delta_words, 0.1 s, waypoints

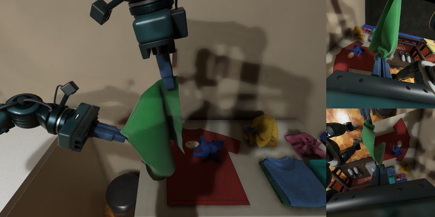R 11 133 273, 22 97 8, 1 -8 100, 2. L -104 283 272, 93 37 0, -1 1 -100, 2. Base. Head 5 36. Camera 1425, 0 59 81, 100 0 0

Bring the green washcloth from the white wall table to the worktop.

R left 7 up 7 tipaway 1 tipright 2 open 1 L right 2 down 4 tipnear 1 cw 1 tipright 6 open 1 B500501500 E499501
